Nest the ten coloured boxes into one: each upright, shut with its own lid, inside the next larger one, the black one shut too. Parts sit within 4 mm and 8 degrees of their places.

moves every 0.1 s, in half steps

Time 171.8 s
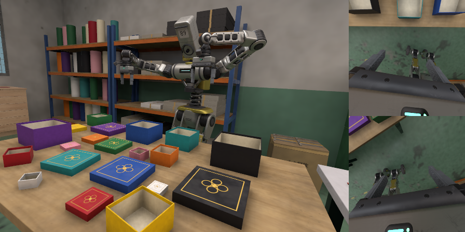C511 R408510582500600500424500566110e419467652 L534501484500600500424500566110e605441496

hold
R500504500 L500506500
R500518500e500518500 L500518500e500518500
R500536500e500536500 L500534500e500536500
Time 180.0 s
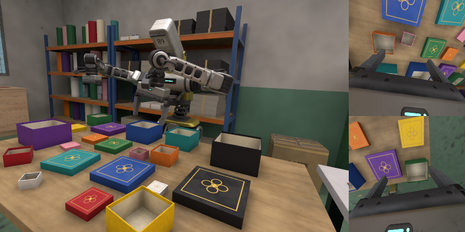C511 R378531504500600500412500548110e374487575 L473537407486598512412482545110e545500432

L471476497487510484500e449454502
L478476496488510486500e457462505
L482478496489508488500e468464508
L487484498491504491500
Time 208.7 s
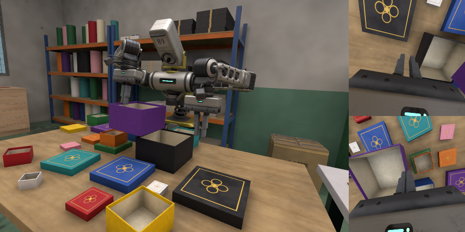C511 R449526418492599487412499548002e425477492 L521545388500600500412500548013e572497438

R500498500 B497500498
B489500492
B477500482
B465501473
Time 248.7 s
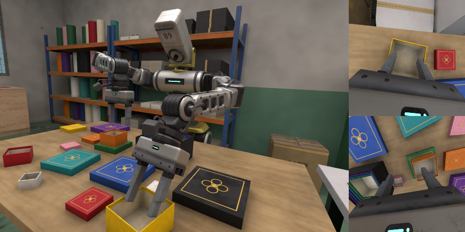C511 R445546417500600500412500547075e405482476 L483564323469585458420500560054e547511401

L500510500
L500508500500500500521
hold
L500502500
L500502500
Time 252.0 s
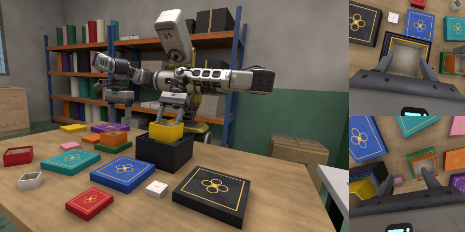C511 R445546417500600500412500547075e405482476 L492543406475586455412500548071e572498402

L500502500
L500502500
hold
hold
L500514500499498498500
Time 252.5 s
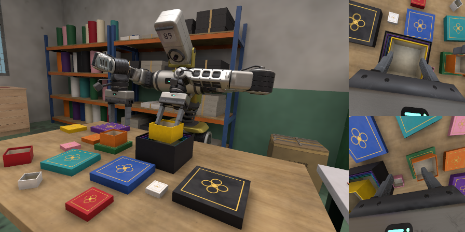C511 R445546417500600500412500547075e405482476 L492543406475586455412500548071e572498402

L501530502
L501550502
L500562500
L500560500
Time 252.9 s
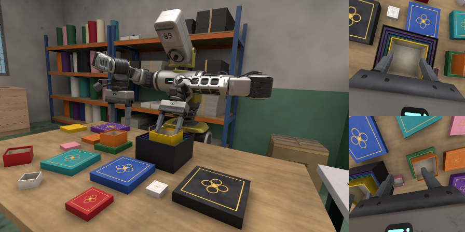C511 R445546417500600500412500547075e405482476 L492551406476586454412501547071e571504402

L500548500
L498534501
L501522502
L501512502
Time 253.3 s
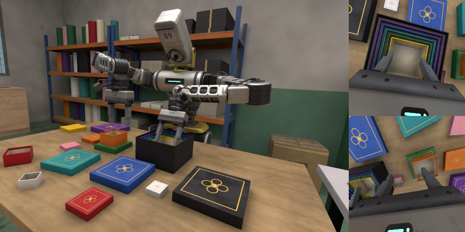C511 R445546417500600500412500547075e405482476 L492561406476586454412501547071e571508402

L500506500
hold
L500502500
hold
hold
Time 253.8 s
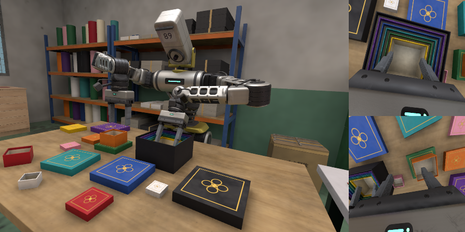C511 R445546417500600500412500547075e405482476 L492562406476585454412501547071e571509402

R493504508500498500466 L500500500502500499490
R482508521502496499500 L500498500
R469514539502494499500 L500488500500500500500
R460520553500490500500 L500470500e499476498
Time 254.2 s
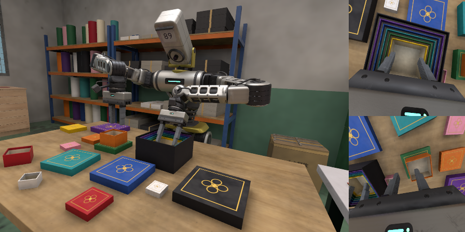C511 R440548422500600500410500544041e401483480 L492560406476586454412501547061e571508402

R461522550500490500500e462502548 L502442499
R469520539500492500500 L512424496504500498500
R481516524 L548440488514500492500
R491514514 L583466478525500487500
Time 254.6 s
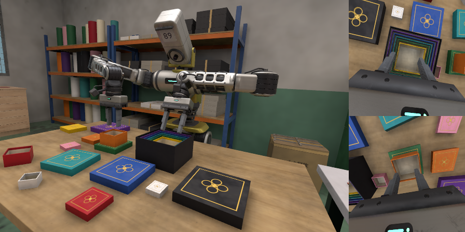C511 R434552430500600500408500540041e395484488 L499547404480589460412501547061e576500403

R497508504 L606486473531500486500
R498504501 L609496471533500485500
R498504501 L610500473532500483500
L608500474529500482500
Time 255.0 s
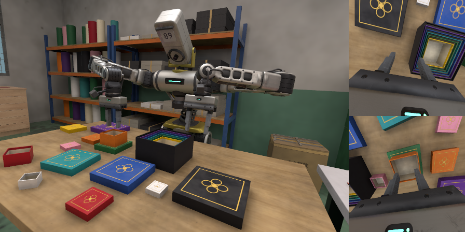C511 R434553430500600500408500540041e394484489 L519546399489597479412500548061e597499414

L602500475527500483500
L591500476526500486500
L567498482519500490500
L542498489511500492500
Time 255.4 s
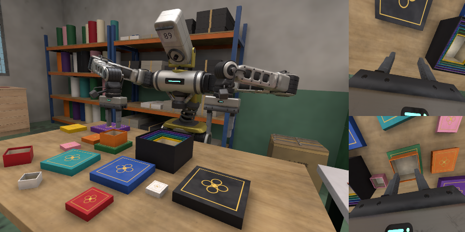C511 R434553430500600500408500540041e394485489 L538546394498600498412499548061e606499421

L520500494
hold
hold
hold
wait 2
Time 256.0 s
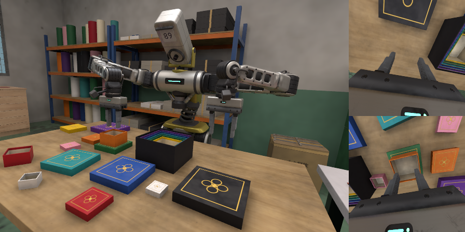C511 R434553430500600500408500540041e394485489 L541546393500600500412501548061e606499422

R500514500500498500500
R500528500
R500538500
R500540500
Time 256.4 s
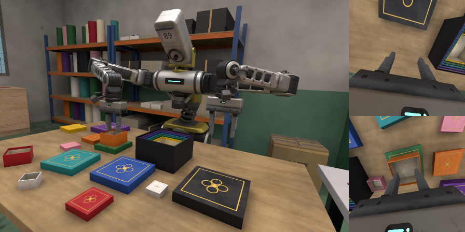C511 R434559430500600500408500539041e394487488 L541546393500600500412501548061e606499422

R500532500
R500522500
R500512500
R500508500500500500521
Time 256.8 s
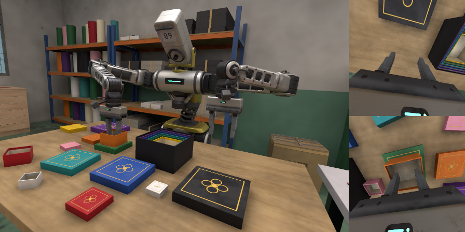C511 R434563430500600500408500539042e394490487 L541546393500600500412501548061e606499422

hold
R500502500
hold
R502498499
R502488499
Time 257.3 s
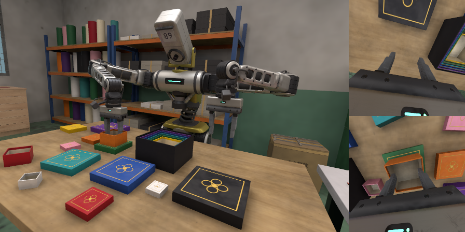C511 R434563430500600500408500539057e394490487 L541546393500600500412501548061e606499422

R502472499
R508446498
R519424492
R541420483500502500500e523456483 L501500502
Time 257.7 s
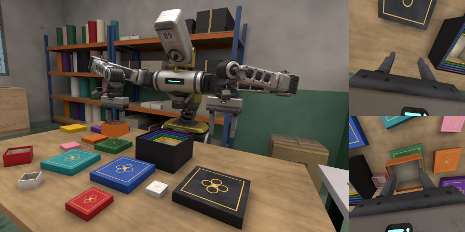C511 R437551429500600500408500539057e395485487 L541546393500600500412501548061e606499422

R561430474e537458467
R581448468500504500500e553470447
R594468463e563480439
R603484459500504500500
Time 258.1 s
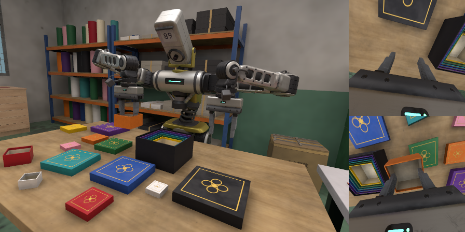C511 R452542423500600500409500541057e405478477 L541546394501600500412501548061e607499422

R604494458500506500500
R605498459499506498500
R605500459499504498500
R606500457500504500500
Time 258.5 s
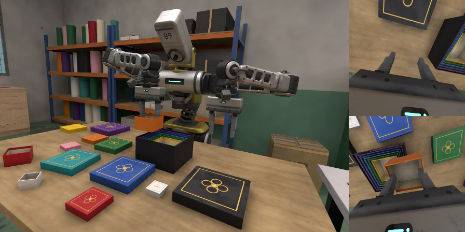C511 R478541413500600500411500545057e423479464 L541546394501600499412501548061e606499422

R601502460500504500500
R577516470497504499500
R547530482
R519532490e524512489
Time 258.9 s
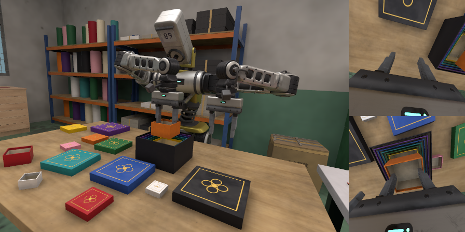C511 R492545407500600500412500547057e440482457 L541546394500600500412501548061e606499422

R504526495500500500500
R499516498
R500510500
R500504500
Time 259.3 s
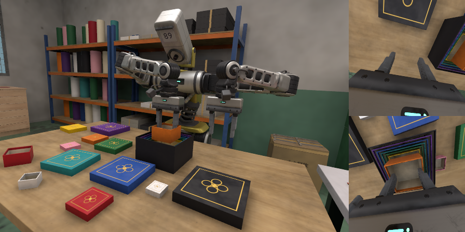C511 R493548407500600500412500547057e441484456 L541546394500600500412501548061e607499422

hold
hold
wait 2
R500512500
R499528498
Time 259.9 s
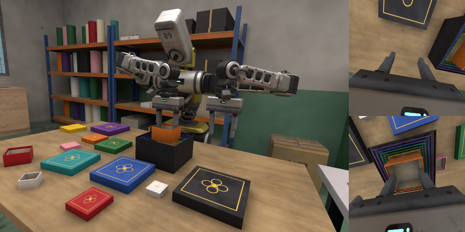C511 R493549407500600500412500547057e441484456 L541546394500600500412501548061e607499422

R500546500500502500500
R500558500
R500554500
R500542500
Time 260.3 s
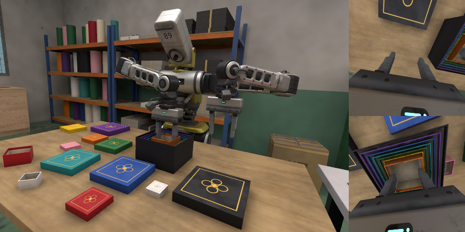C511 R492560407500600500412500548057e441490455 L541546393500600500412501548061e607499422

R500528500
R500518500
R500510500
R500506500
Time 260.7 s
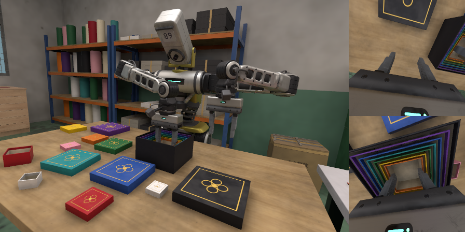C511 R492564407500600500412500548057e441492455 L541546394500600500412501548061e607499422

R500504500
hold
hold
R500500500500500500490 L506500494
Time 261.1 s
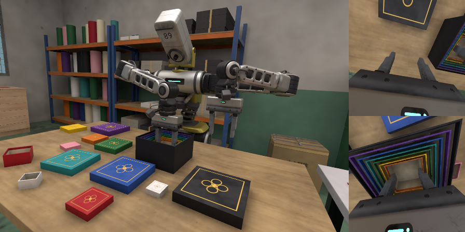C511 R492565407500600500412500548057e441493455 L541546393500600500412501548061e607499422

R500498500 L517500489
R500486500 L532500483503498501500
R500470500 L539500479
R498442501 L533500482
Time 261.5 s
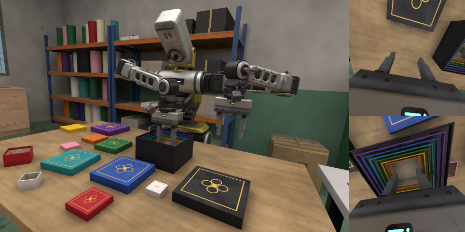C511 R492560407500600500412500548047e441491455 L547546390500600501412499547061e609500424

R493422499 L523500488
R463424495496504502500 L512500493
R431442489493508504480
R403472484489510506500
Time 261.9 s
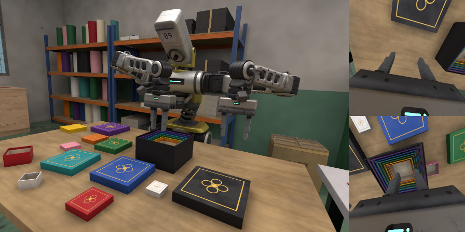C511 R482546405498600496414501551027e435483458 L550546388500600501412500547061e610500426

R390496482489512508500e438480529
R386508482489514508500
R386510482489514508500
R387510484489514508500
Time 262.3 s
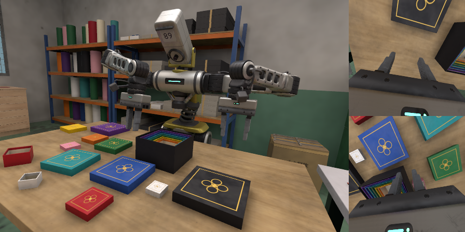C511 R458548401491599488419500559027e422480464 L549546388500600501412500547061e610500426

R387508484489512508500
R386508482489512508500
R386508482490514510500
R386508482490514510500
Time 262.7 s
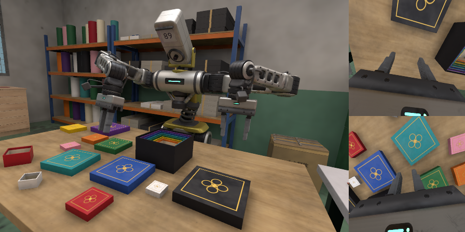C511 R433549398483597481426500567027e412481471 L549546388500600501412500547061e610500426

R387508484490514510500
R385510485490512510500
R384508483490512510500
R386506482491514512500
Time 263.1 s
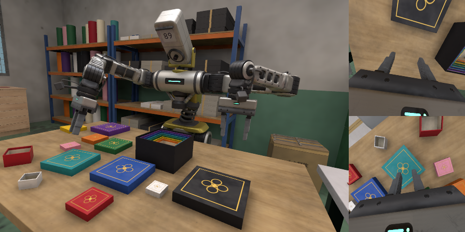C511 R408551394474594476432500574027e405484475 L549546388500600501412500547061e610500426

R387508484492514511500
R387508484492512511500e493514504
R385508485491512512500
R388510485491514512500
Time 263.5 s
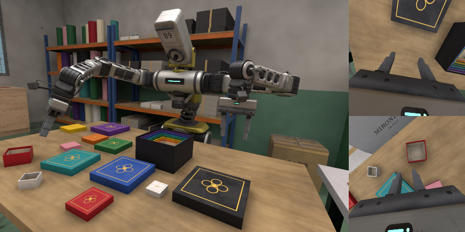C511 R384553391465590473440500580027e403488476 L549546388500600501412500547061e610500426

R392516485492514511500
R414518487493510508500
R440520489495506507500
R465518494497504506500
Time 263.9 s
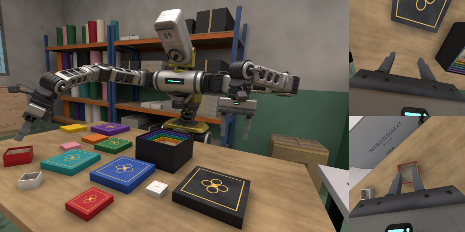C511 R367557389458586473445500584027e405495473 L549546388500600501412500547061e610500426

R484516495497502504500
R495512498
R499508498
hold
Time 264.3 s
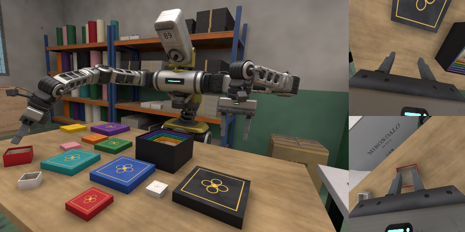C511 R365559388457586472446500584027e406497472 L549546388500600501412500547061e610500426

hold
hold
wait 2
R500514500
R500528500
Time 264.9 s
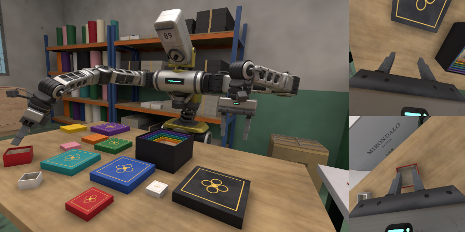C511 R366561388457586472446500584027e406498472 L549546388500600501412500547061e610500426

R500538500
R500536500
R500530500
R500520500
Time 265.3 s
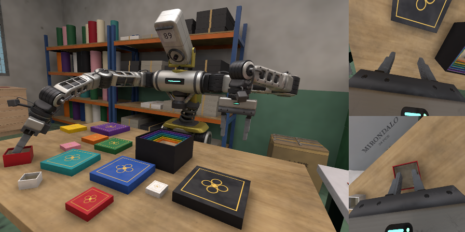C511 R366568388457586472446500584027e407502471 L549546388500600501412500547061e610500426

R500512500
R500508500500500500520
R500504500
R500502500
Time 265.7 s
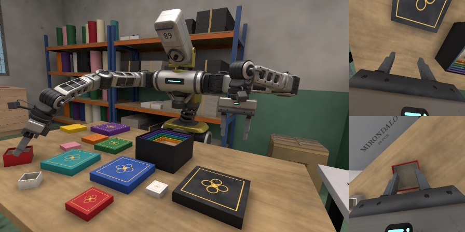C511 R366569388457586472446500584044e407504471 L549546388500600501412500547061e610500426

hold
R500498500
R504488500
R512474501
R537462505500496500500
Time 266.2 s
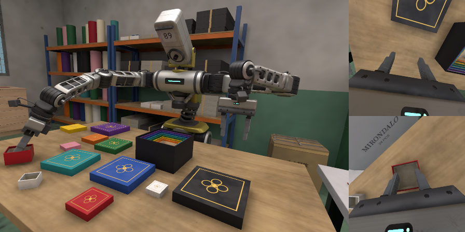C511 R367567388457586472446500584044e406501472 L549546388500600501412500547061e610500426

R564456509499492498500
R586456513499490498500
R599462515500490500500
R606468516500488500500
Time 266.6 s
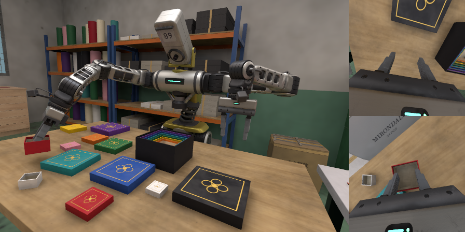C511 R381559390459586469441501581044e402490477 L549546388500600501412500547061e610500426

R608470515500488500500e507454505
R611472516502488499500
R612472515502486499500
R612472515500486500500
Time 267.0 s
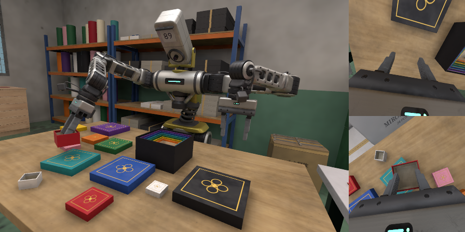C511 R407552394462586465433501574044e404481477 L550546388500600501412500547061e610500426

R611472516500488500500
R612474515502488499500
R612474515502488499500
R611472516500486500500
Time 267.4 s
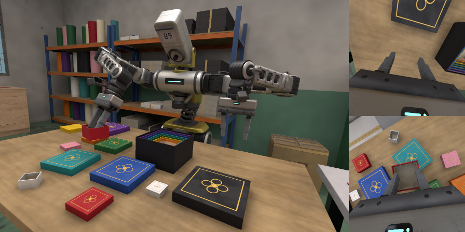C511 R431546397465586462426500568044e411476474 L549546388500600501412500547061e610500426

R611472516500486500500
R611472516502488499500e551472477
R611474516502488499500
R611474516500488500500
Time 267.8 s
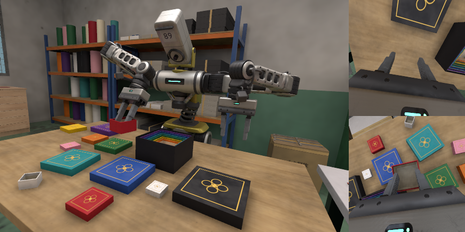C511 R455540401469586459420500560044e421470469 L549546388500600501412500547061e610500426

R611474516500486500500
R611474516500486500500
R610482514499488498500
R601510514499490498500
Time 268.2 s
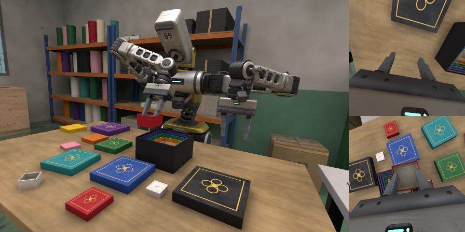C511 R476535404473586456415500553044e434467464 L549546388500600501412500547061e610500426

R585538511500490500500
R554556507500492500500
R524558503
R508544502
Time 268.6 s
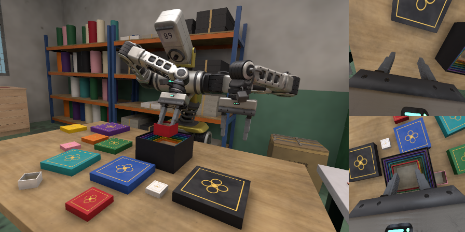C511 R491543405475586455412500548044e444472459 L550546388500600501412500547061e610500426

R503528501
R500516500
R500510500
R500504500
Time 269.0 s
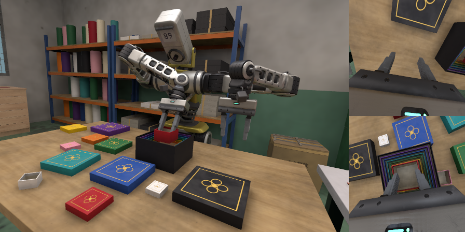C511 R492549406476586454412500548044e445475458 L549546388500600501412500547061e610500426

R500502500
hold
hold
hold
R500510500
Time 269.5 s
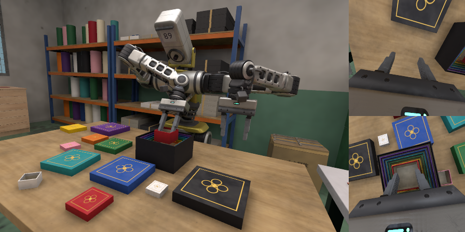C511 R492550406476586454412500548044e445475458 L549546388500600501412500547061e610500426

R499524498501498502500
R499542498
R500552500500500500500
R500548500
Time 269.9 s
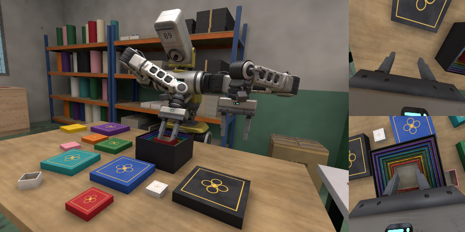C511 R492559405475586455412500548044e446479457 L549546388500600501412500547061e610500426

R500536500
R500524500e496528493
R500516500e494526494
R500510500e494518497
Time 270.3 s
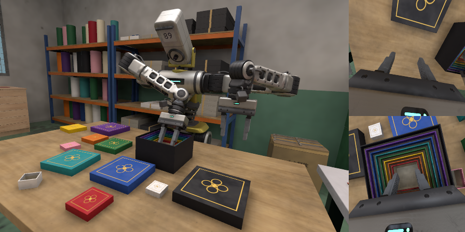C511 R492564405475586455412500548044e446484455 L549546388500600501412500547061e610500426

R500506500
hold
hold
R500500500500500500490
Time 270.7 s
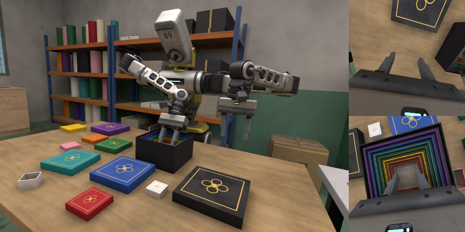C511 R492564405475586455412500548041e445485455 L549546388500600501412500547061e610500426

hold
hold
hold
R500492500
R500480500
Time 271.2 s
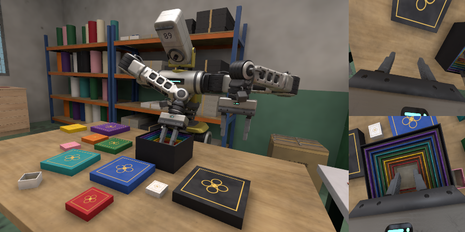C511 R492563405475586455412500547034e445485455 L549546388500600501412500547061e610500426

R500458500
R500432500
R496424505502506499500
R490438510505518497500
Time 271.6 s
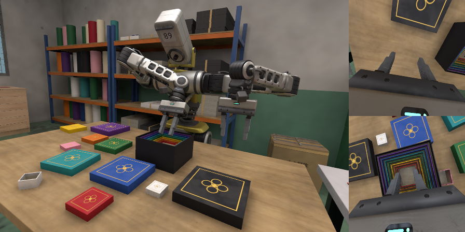C511 R491550406474586456414500550034e443478457 L549546388500600501412500547061e610500426

R483462516509528495480
R480486518511534494500
R480498518510536493500
R481504519509536491500
